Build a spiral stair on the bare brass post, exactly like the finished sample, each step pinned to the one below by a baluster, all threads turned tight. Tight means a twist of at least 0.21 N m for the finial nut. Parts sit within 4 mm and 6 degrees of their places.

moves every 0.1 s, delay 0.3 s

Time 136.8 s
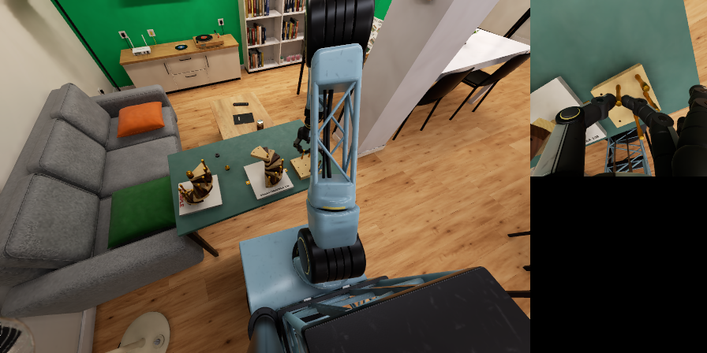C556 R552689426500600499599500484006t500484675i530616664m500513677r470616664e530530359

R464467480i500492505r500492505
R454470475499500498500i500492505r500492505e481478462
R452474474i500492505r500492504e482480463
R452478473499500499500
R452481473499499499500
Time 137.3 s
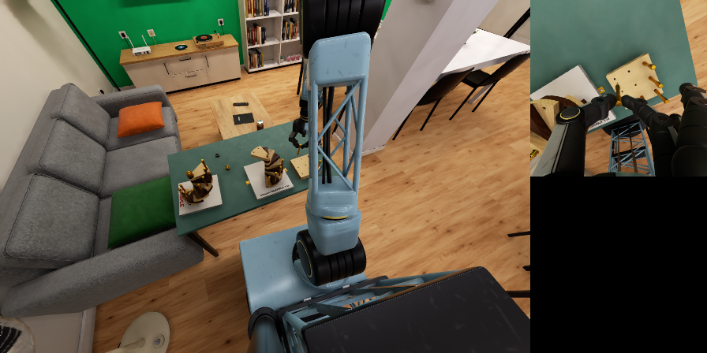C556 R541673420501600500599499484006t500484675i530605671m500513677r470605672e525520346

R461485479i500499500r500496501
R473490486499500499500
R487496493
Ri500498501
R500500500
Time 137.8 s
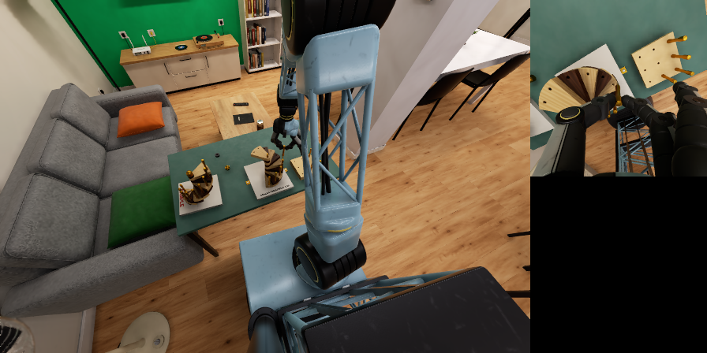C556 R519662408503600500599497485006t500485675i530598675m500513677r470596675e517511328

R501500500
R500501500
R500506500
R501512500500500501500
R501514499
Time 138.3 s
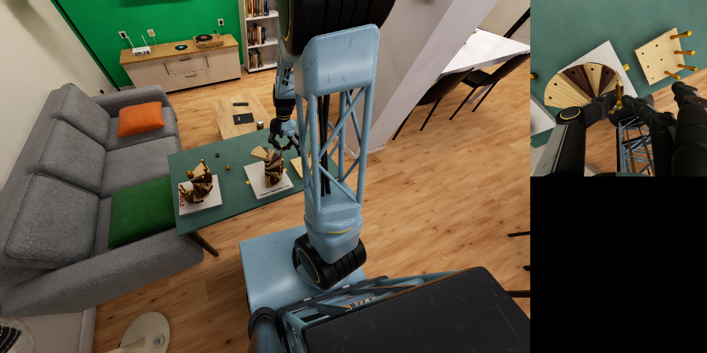C556 R517662406504600499599496484006t500485675i530596676m500513677r470594676e516511326

R501513500
R500513500
R500514500
R500513500
R500512500
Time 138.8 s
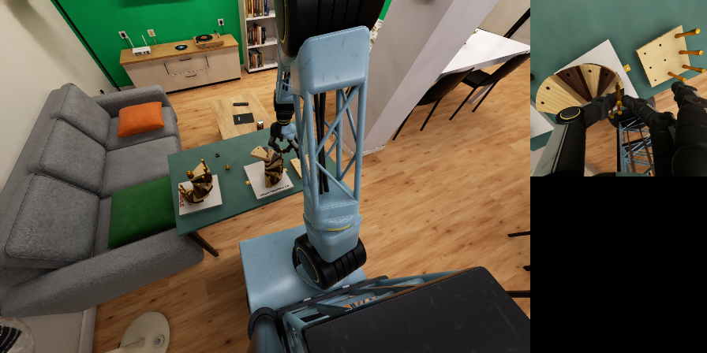C556 R517668406503600499599497484006t500485675i530596676m500513677r470594676e515513330

R500507499
hold
hold
hold
Rt500513495m500479491
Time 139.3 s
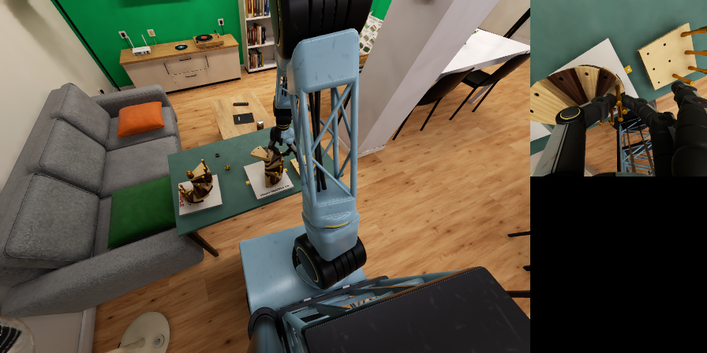C556 R517674406503600499599497484006t500485675i530596676m500513677r470594676e513515334

R500500500500499500500t500504498m500493497
Rt500499500m500501500
R500498500
R500489500t500499500
R502479500500501500500t500499500m500500499
R509474499t500497500i500502499m500502500r500502499
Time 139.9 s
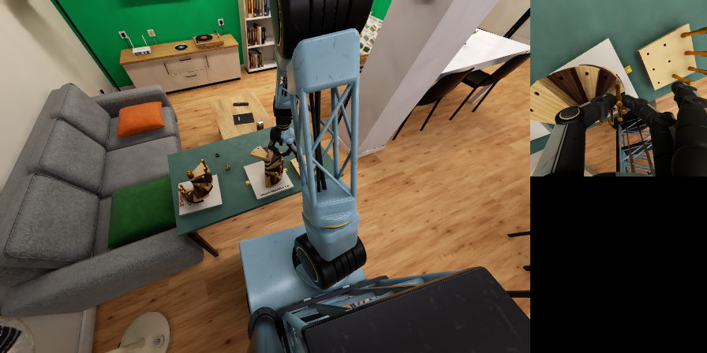C556 R517673406503600499599497485009t500483675i530596676m500515678r470594676e514515334

R520476498t500492500i500511494m500507500r500511495
R537489498500500501500t500491500i500517490m500509500r500520489
R552505497t500494500i500520487m500507500
R560520496500500501500i500516489r500516489
R560528496500500501500i500513490r500512491
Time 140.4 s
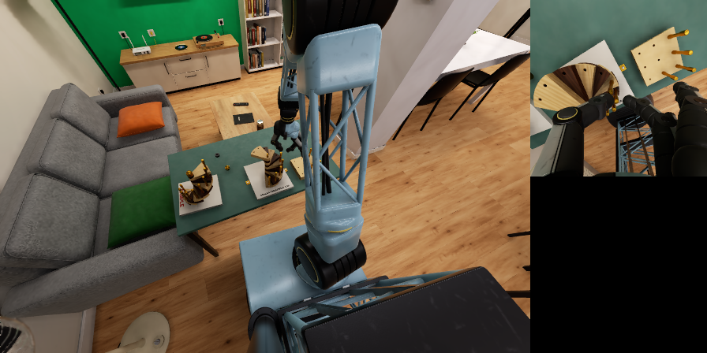C556 R522663406503600499599497484017t500479675i530601674m500519678r470600673e517511327

R558533496501500501500r500510493
R554536496i500505496r500506495
R541533496500500501500r500503497
R526525497
R512514499
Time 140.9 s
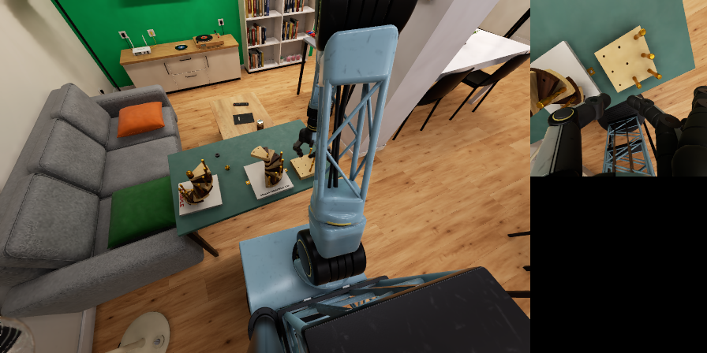C556 R552676404500600500599500485027t500474675i530622659m500524678r470623659e529514336

hold
hold
hold
R500508500m500499500
R500515499501501499500t500504500m500496500
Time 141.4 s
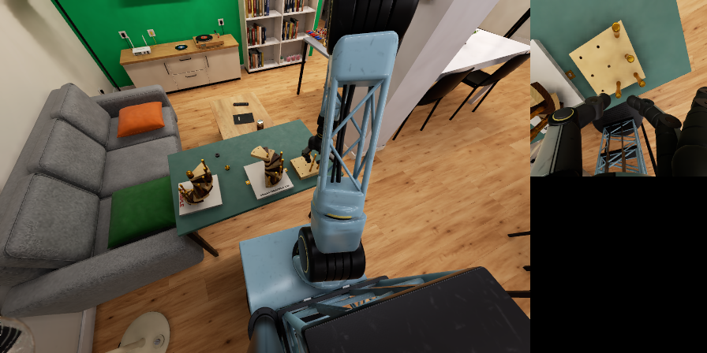C556 R562685403499600499599501485027t500474675i530624657m500524678r470624657e537519346

R500518500
R499514500m500496500
R500507500t500504500m500496500
Rm500496500
Rt500504500m500496500
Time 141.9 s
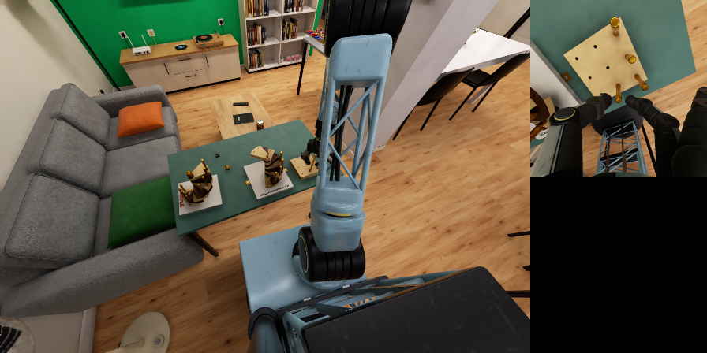C556 R562690403500600500599500484021t500477675i530624657m500521678r470624657e537522349

R500500500m500496500
Rt500504500m500496500
Rm500496500
Rt500499500m500501500
R500498500t500505498i500499501m500490496r500498502
R500489500t500512495i500495504m500480491r500496504
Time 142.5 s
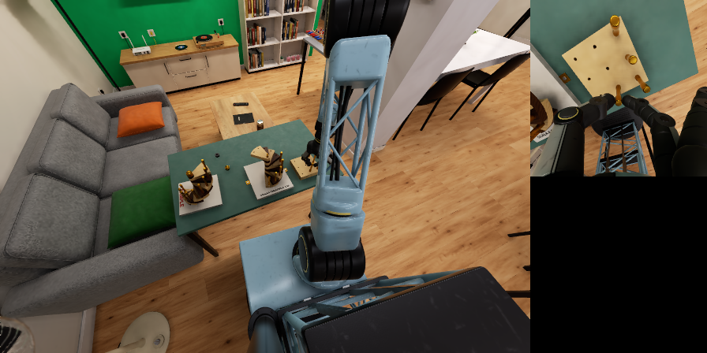C556 R562691403500600500599500484010t500482675i530624657m500515678r470624657e537523350

R499479500t500518492i500491507m500472486r500493506
R496472504i500492507m500475487r500492506
R490469509t500518492i500492506m500474487r500492506
R478468519i500492506r500492506
R465469526499500499500i500492505r500492505e480494488
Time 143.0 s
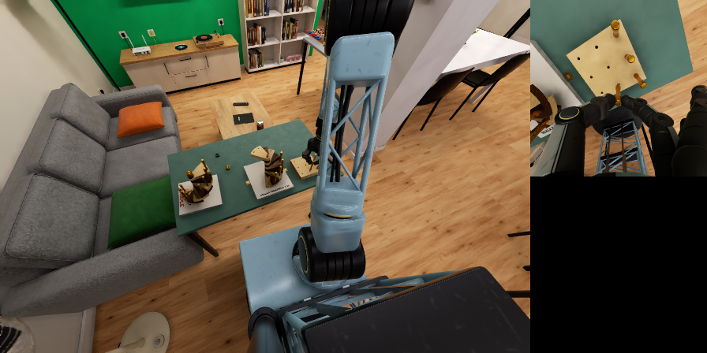C556 R561686403500600501599500484006t500483675i530618662m500513677r470620661e536520347

R455471529t500517493i500492505r500492505
R450473525i500492505r500492505
R446475517500499499500i500492505r500492505
R442477509r500492504
R441479500500500499500r500491504
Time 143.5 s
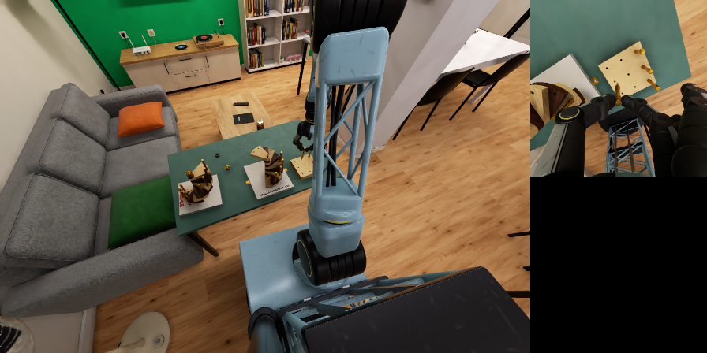C556 R546670414501600500599499484006t500484675i530607670m500513677r470608669e528516339

R445481494r500493504
R456486491499500499500
R470491492
R485496495
hold
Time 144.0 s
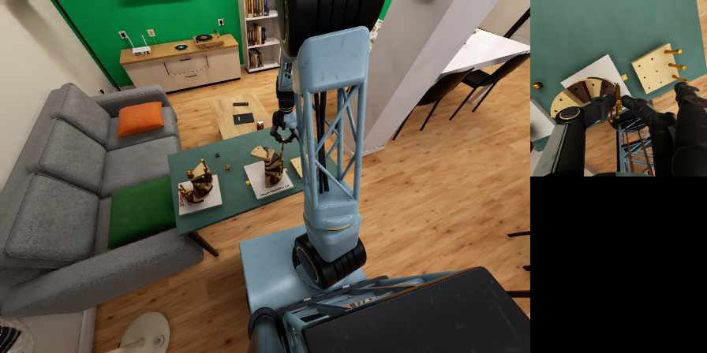C556 R517659416503600500599497484006t500484675i530600675m500513677r470596675e515513331

hold
R500500500
R500501500
R500506500500500501500
R500512500
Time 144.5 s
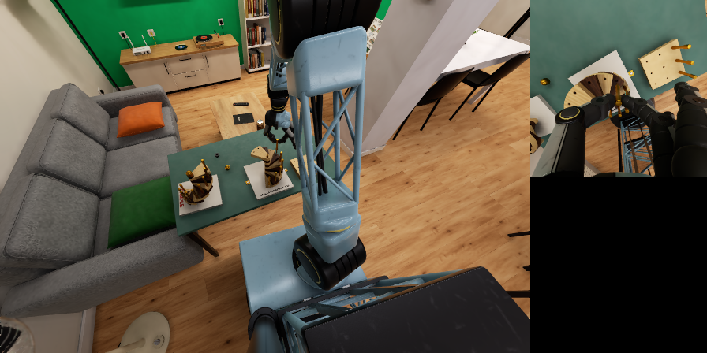C556 R511657414504600499599496484006t500484675i530600675m500513677r470595677e513512328

R500513500
R500511500501500500500
R501511500
R501511499
R502508497
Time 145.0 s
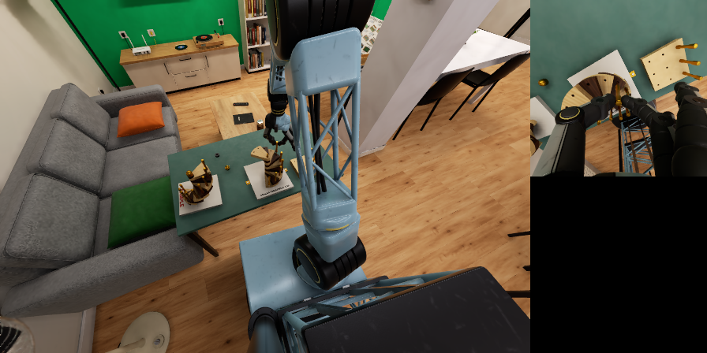C556 R511662414503600499599497484006t500484675i530600675m500513677r470595677e512513330

R503503496
R503500497
hold
hold
hold
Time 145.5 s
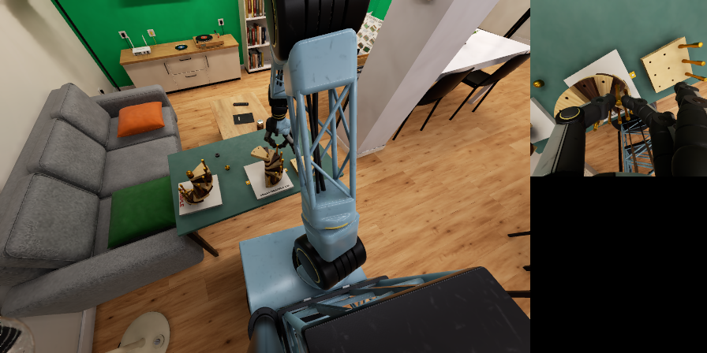C556 R512666413503600500599497484006t500484675i530600675m500513677r470595677e512514332

R499501501499500499500
R498504502
R498507502499500499500
R499508500
R500506500
hold
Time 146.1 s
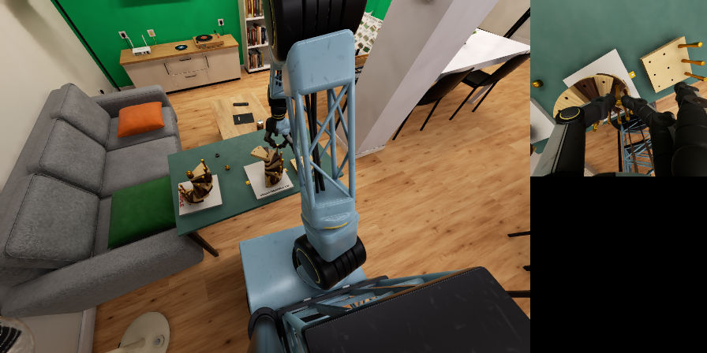C556 R512666413504600499599496484006t500484675i530600675m500513677r470595677e511515333

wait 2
Rt500513495m500480491
Rt500504498m500493497
R500500499500499500500t500499500m500501500
R500499500
R500490500500500500500t500499500
R502480501t500499500m500500499
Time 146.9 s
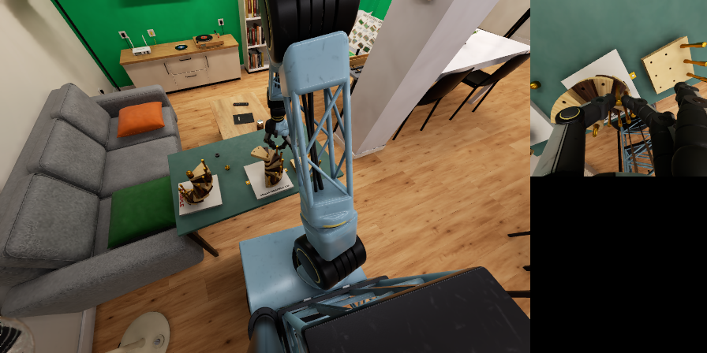C556 R512669413504600499599495484006t500484675i530600675m500513677r470595677e510516334

R508475502t500497500m500502500
R518477506500498501500t500492500i500508495m500508500r500510495
R534489512500496501500t500491500i500514491m500509500r500517491
R548503516500495501500t500494500i500518487m500507500r500517490
R556516518500494501500i500514490r500514490
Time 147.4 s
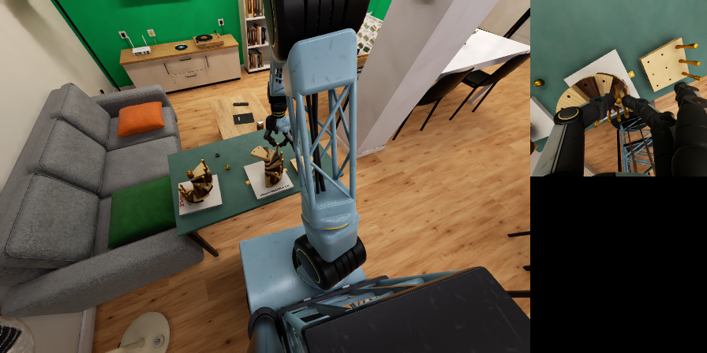C556 R513662414504600499599495485011t500482675i530600675m500516677r470595677e512514331

R557523519500494502500t500499501i500512491r500510493
R556528518500494502500i500508494r500512490
R554531518501494501500
R551534517501494501500i500502498r500506495
R547535515501495501500
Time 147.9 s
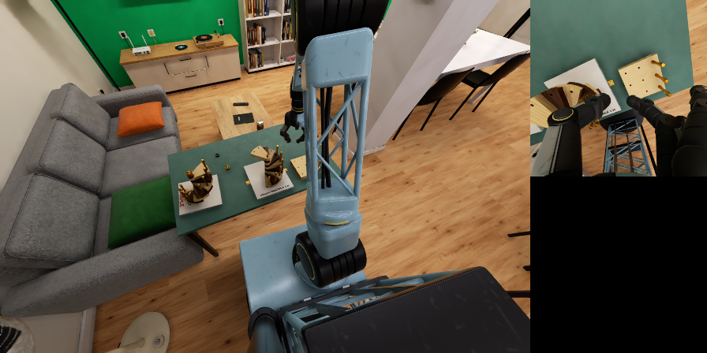C556 R536664422502600499600498494027t500474675i530620661m500524678r470615665e522516339

R537531512501496501500
R524524508501497500500i500502498
R511512504i500503497
hold
hold
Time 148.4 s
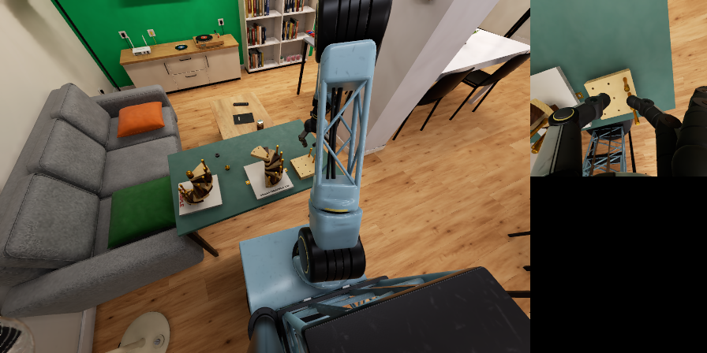C556 R561681430499600499600501504027t500474676i530622659m500524678r470625657e535528356

hold
R500509500t500502500i500503498m500500501
R500516499t500506500m500496501
R500518499
R500514500t500506500m500495500
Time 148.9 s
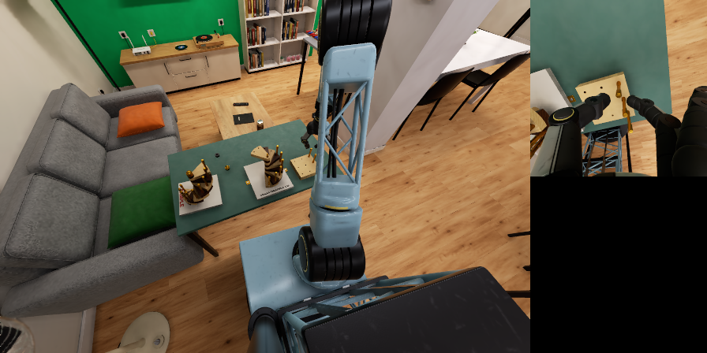C556 R564684431500600500600500505027t500474676i530622659m500524678r470625657e537529359

R500508500t500506500m500494500
Rt500506500m500494500
Rt500506500m500494500
Rt500506500m500494500
Rt500504498m500494497
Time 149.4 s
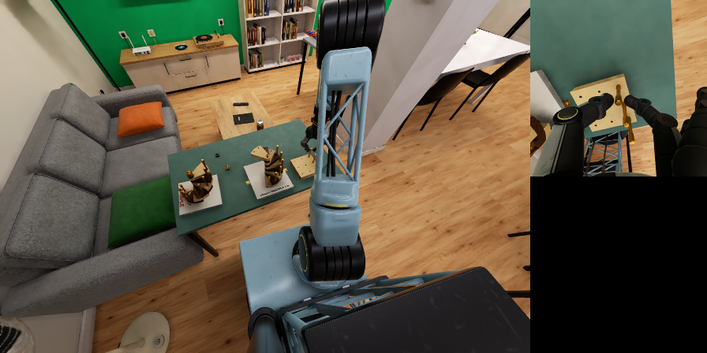C556 R564692431500600500600500505016t500480676i530624657m500519678r470625657e538533363

Rt500510495i500495505m500483492r500497503
Rt500516492i500493506m500473486r500493506
R500498500t500518491i500493506m500471485r500491507
R500487500i500490508r500492506
R498476500t500518492i500493505r500492506
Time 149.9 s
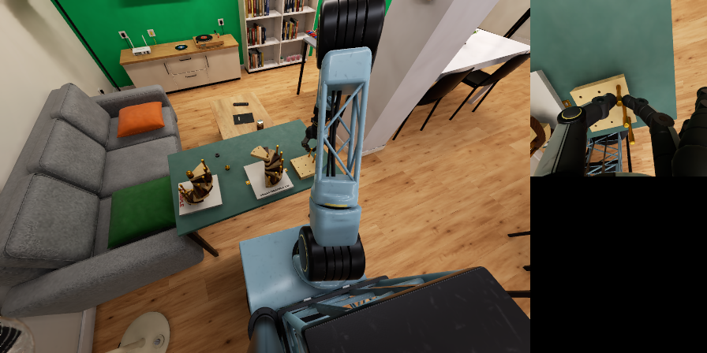C556 R564692431500600500600500505008t500484676i530624657m500515678r470624657e538533363

R491468502500499500500i500495503r500492505
R480466505500498500500r500492505e491484481
R463465508500495499500i500501500r500492505
R448465508500492499500t500517492r500492505
R438468504500491499500r500492505
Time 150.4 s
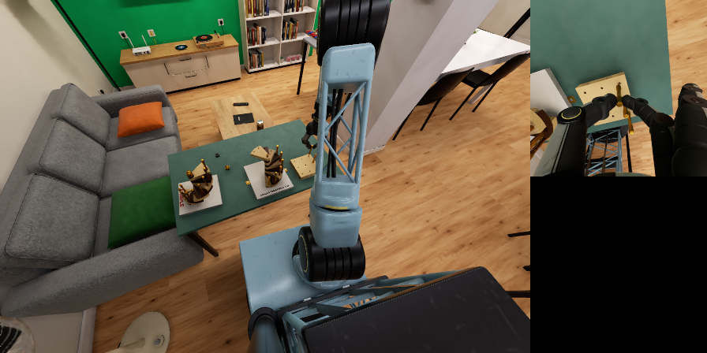C556 R562683431500600500600500506006t500486675i530608670m500514678r470612667e536529358

R437471498500491499500i500501499r500493504
R438472490500491499500i500497502
R438473483500491499500
R441476475499491499500
R445478470499491499500
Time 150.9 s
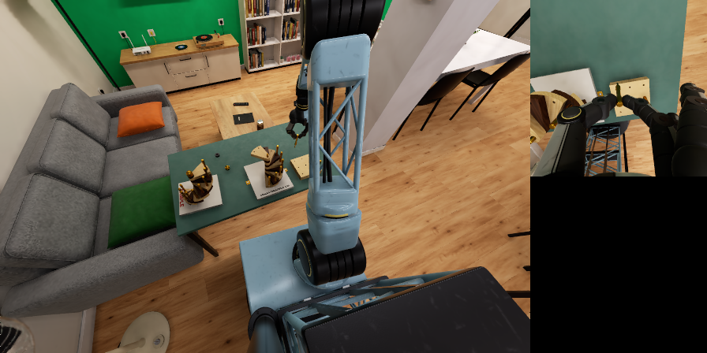C556 R537666433501600501598498518006t500486675i530608670m500514678r470600674e525521347

R457483472500492500500
R470488477500495500500i500501499r500498500
R486494488
R495498496499499500500
Ri500498501r500498501
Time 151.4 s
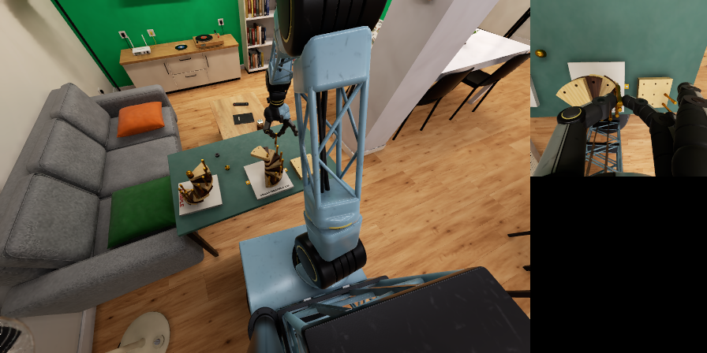C556 R508654421504600502594496533006t500486675i530604673m500514678r470598675e516513331

hold
R501501501i500496502
R500507501
R500513501
R500514500i500497501
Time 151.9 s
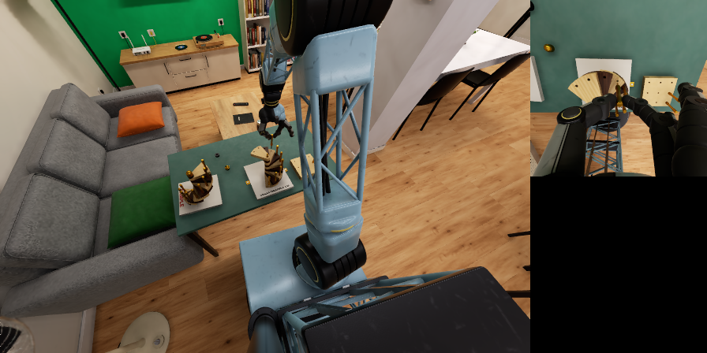C556 R504653417504600501593496536006t500486675i530604672m500514678r470595676e516512328

R500513500
R500512500i500497501
R500514500i500496502
R500514500
R500512500
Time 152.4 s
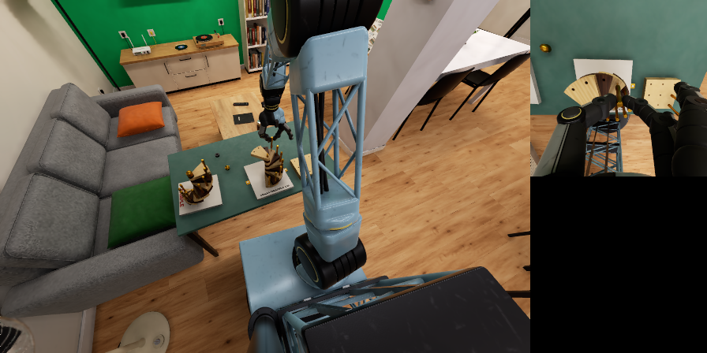C556 R504658418504600501593496536006t500486675i530599675m500514678r470594676e514513331

R500507500
hold
hold
Rt500513494m500478490
Rt500504498m500492497
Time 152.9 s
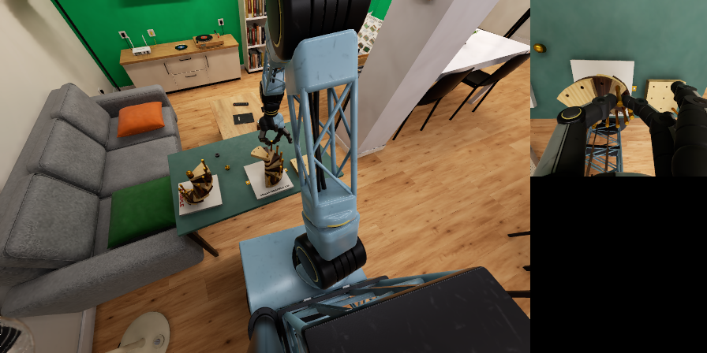C556 R504665418504600501593496536006t500486675i530595676m500514678r470594676e513516335

Rt500499500m500500501
R500498500m500501500
R500490500t500499500
R501481500m500500499
R507474499t500497500m500502499
R516475500t500492500i500510495m500507499r500510495
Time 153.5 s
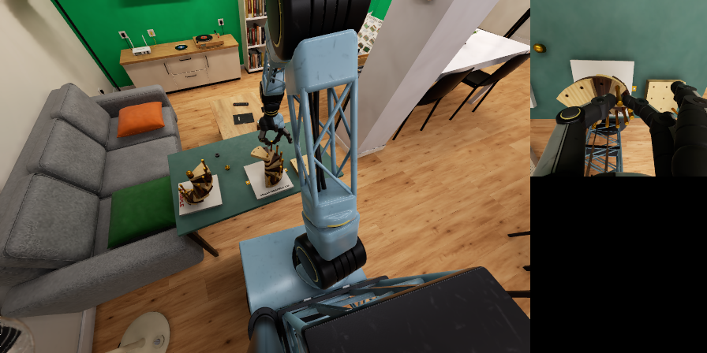C556 R504664418504600501593496536009t500484676i530595676m500516679r470594676e513515334

R533486501499498500500t500490500i500517491m500508500r500517491
R547499502499497501500t500492500i500522486m500506500r500517491
R556513501499497501500t500496500i500519487r500516489
R558520501499498501500i500511491r500514490
R557526501500498501500i500508493r500512491
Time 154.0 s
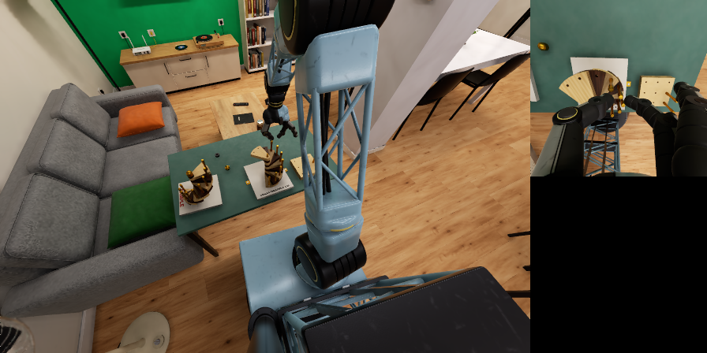C556 R511654418504600501593496537020t500478676i530603673m500521678r470602673e518512329

R556529501500498501500i500504496
R556531501500497501500i500505496r500503497
R555533501i500508493r500502498
R553534501500498500500i500505496
R549533501500498500500r500505496
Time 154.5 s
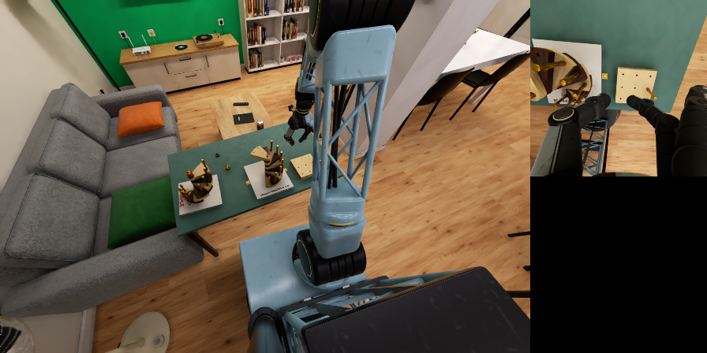C556 R540665419501600500591499541027t500474676i530619662m500524678r470623659e529515337

R538528501500498501500
R526522500r500502498
R513511500e512505507
hold
hold
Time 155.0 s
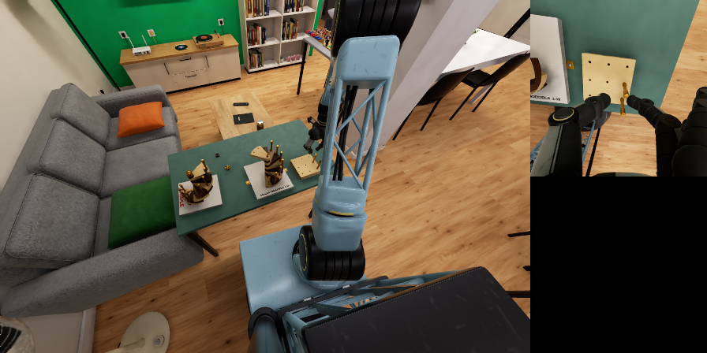C556 R565682420499600499589501545027t500474676i530624657m500524678r470624657e542523351

hold
R500508500500500499500t500501500m500499500
R500516499t500505500m500496500
R499519499
R500514500m500496500
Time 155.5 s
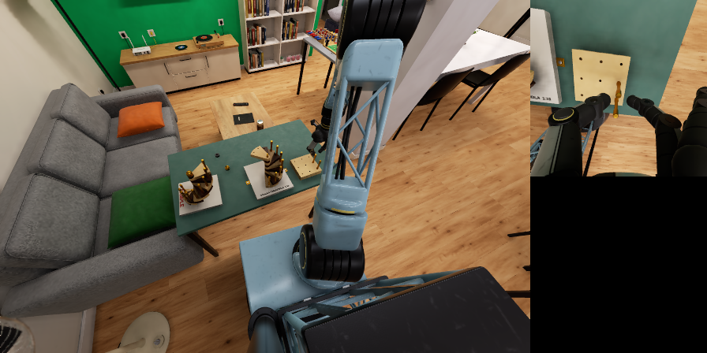C556 R569685420499600499589501545027t500474676i530624657m500524678r470625657e545525353

R500507500t500505500m500496500
Rt500504500m500496500
Rt500504500m500496500
Rt500504500m500496500
Rt500504500m500496500
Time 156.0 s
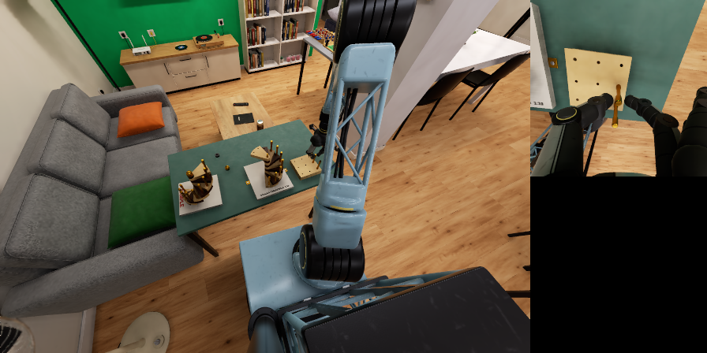C556 R569692420500600499589501545018t500479676i530624657m500520678r470625657e545528358

Rt500504500m500496500
Rt500503499i500499500m500495498r500499501
R500499500t500510496i500496503m500484493r500494505
R500489500t500516492i500493506m500474487r500493506
R499478500t500517491i500492506m500473486r500493506
R495471504501499500500t500518492i500492506m500472487r500492506
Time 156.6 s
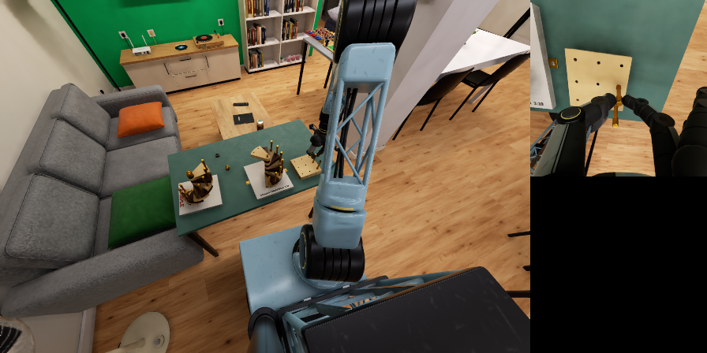C556 R568691420500600499589500545009t500484676i530624658m500516678r470625657e545528357

R488471510i500492506r500492506
R476471520500498499500i500492505r500492506
R463470528500497499500i500492505r500492505
R452471529500496499500i500492505m500473486r500492505
R448472526500496499500i500492505r500493504
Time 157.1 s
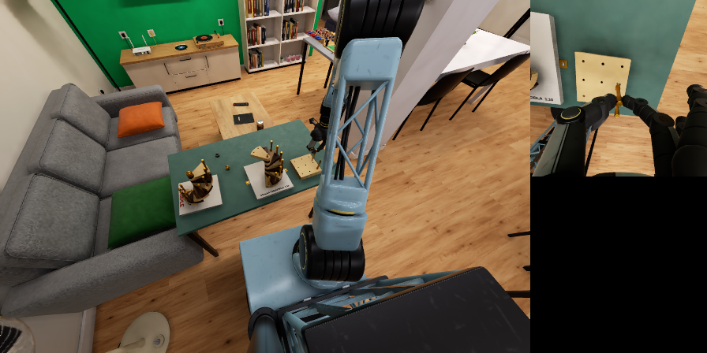C556 R566681422500600500589500546006t500485675i530614665m500514677r470614666e543523351

R445473520500495500500i500492505r500493504
R442473514500495500500i500491504r500494503
R441474505500495500500
R440475496501495499500i500496502r500496502
R441476487501495499500i500498501r500496502
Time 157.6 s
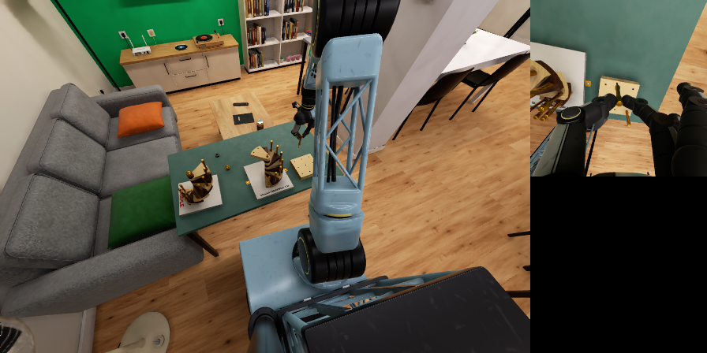C556 R543666434501600501586499552006t500485675i530602673m500514678r470603672e530521348

R443478479500495500500
R446481471500496500500
R451484468500496500500
R462488471500497500500
R474494478500498500500
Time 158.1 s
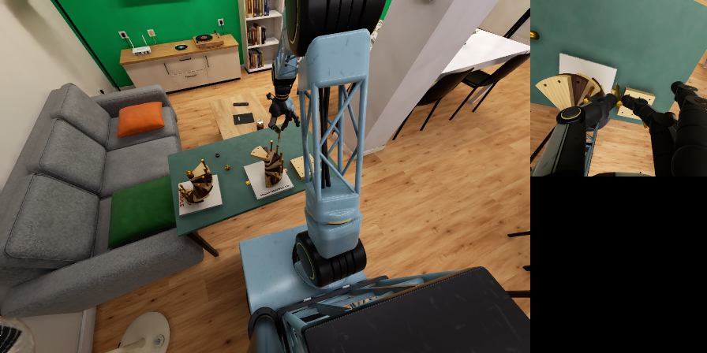C556 R512654431503600502581497559006t500485675i530595676m500514678r470597676e519516337

R488498489
R496499496499499500500
hold
hold
R500506499
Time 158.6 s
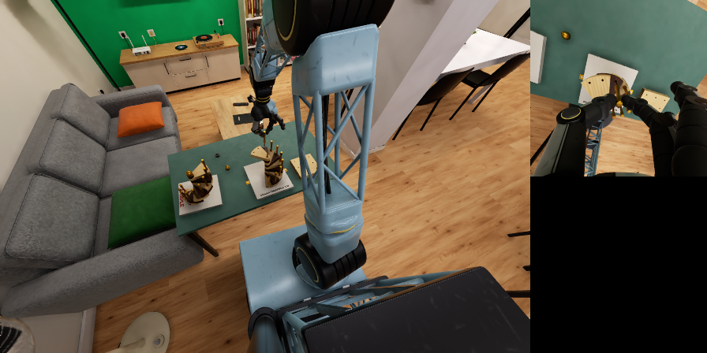C556 R495649418503600503578495562006t500485675i530595676m500514678r470596676e515511326

R500512499501500500500
R500514500
R500511500
R500511499
R501512499
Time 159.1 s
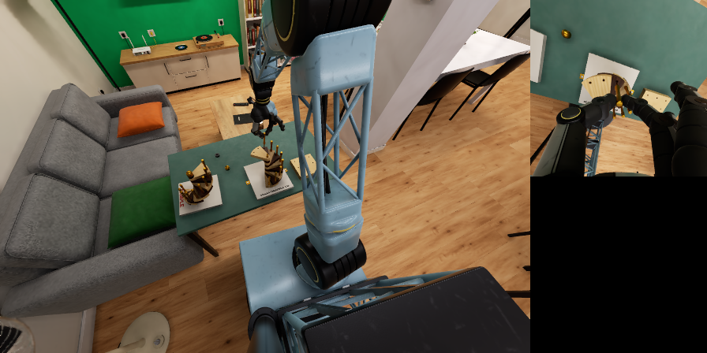C556 R495651418503600503578496563006t500485675i530595676m500514678r470596676e515512327

R503508500
R505503501
hold
hold
R500500500500500499500
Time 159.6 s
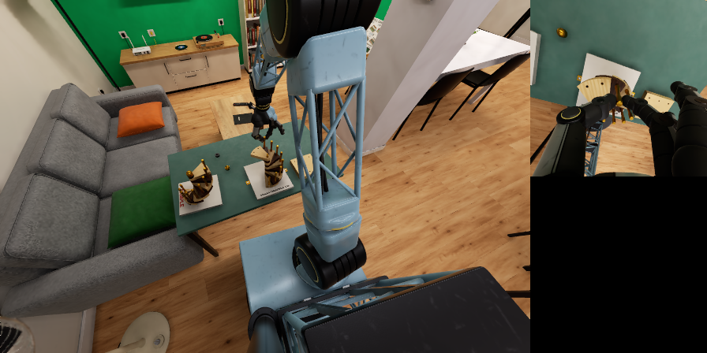C556 R495657418503600503578496563006t500485675i530595676m500514678r470596676e514513330

hold
hold
R499501500498501498500
R498503500497501496500
R497507501497500496500
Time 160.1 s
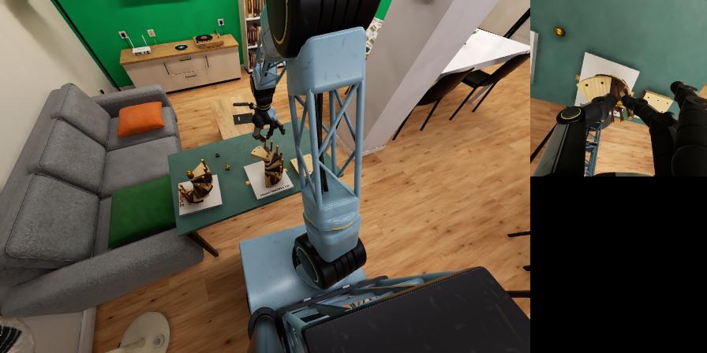C556 R496657418504600503577495563006t500485675i530595676m500514678r470596676e513513330

R498509500
R500506500
hold
hold
hold
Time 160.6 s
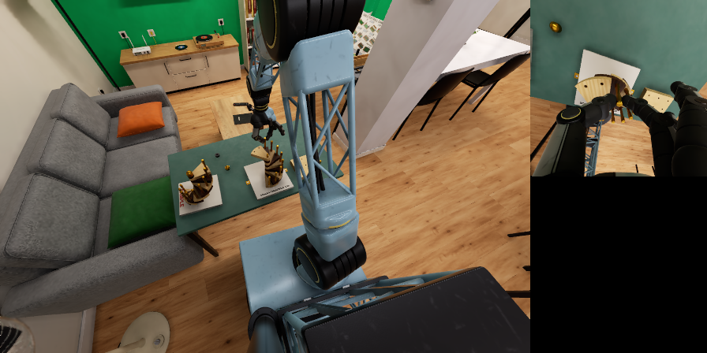C556 R496659418508600499578494563006t500485675i530595676m500514678r470596676e510515333

Rt500513495m500478490r500499500
Rt500504498m500492497
Rt500499500m500501500r500501500
R500499500r500501500
R500491500t500499500
R502482500m500500499
R509477499500499501500t500497500m500502500
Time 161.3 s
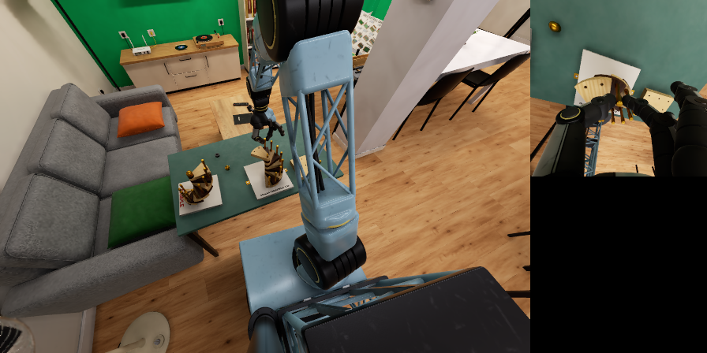C556 R495660418508600499578494563009t500484675i530595676m500516678r470596676e510516333

R519480497t500492500i500510495m500507500r500509495
R535492495500498501500t500490500i500519489m500508500r500516491
R548503494500496501500t500493500i500520488m500506500r500521487
R557514493500495502500i500519487r500519487
R559520493500496502500i500514490r500511491
